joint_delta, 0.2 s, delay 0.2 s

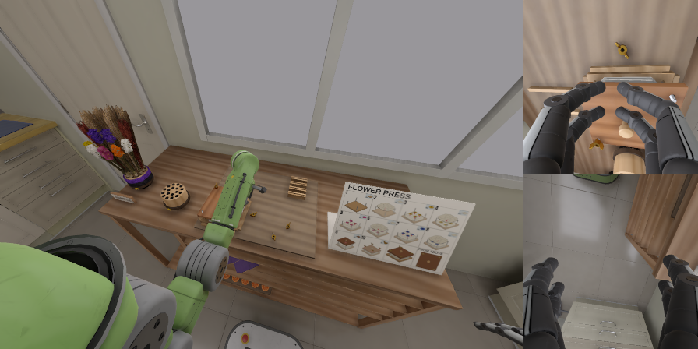R joints 66 -27 95 46 115 153 36, 236 -553 153, 0 0 -100, 98 22 0, 126, tips 18 -74 147, 18 74 147, -18 74 147, -18 -74 147. L joints -2 -10 80 40 36 -125 38, 566 219 129, 18 14 -97, -98 11 -16, 14, tips 18 15 146, 18 -15 147, -18 -15 146, -18 15 146. Torso joints 762. Base. Camera 112 19 753, 69 18 -70, 25 -97 0

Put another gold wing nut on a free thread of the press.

R499500500500500500500500i500500500m500500500r500500500 L409408507526377620864501t500500500i500500500m500501500r500500500 B500500500
